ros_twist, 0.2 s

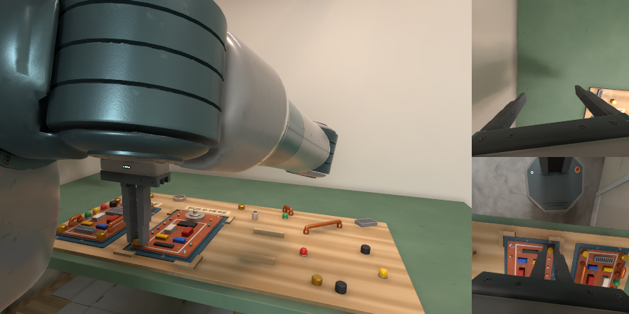R 419 -62 37, 0 0 -100, 20 98 0, 17. L 804 276 112, 0 0 -100, 8 -100 0, 128. Base. Camera -135 -332 328, 97 13 -20, 14 -99 3

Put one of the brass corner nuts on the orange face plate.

right_twist: {linear: {x: 0.000, y: 0.000, z: 0.000}, angular: {x: -0.01, y: 0.00, z: -2.07}}
right_gripper: {position: 0.000}
left_twist: {linear: {x: 0.000, y: 0.000, z: 0.000}, angular: {x: 0.00, y: 0.00, z: 0.00}}
left_gripper: {position: 0.128}
cmd_vel: {linear: {x: 0.000, y: 0.000}, angular: {z: 0.00}}
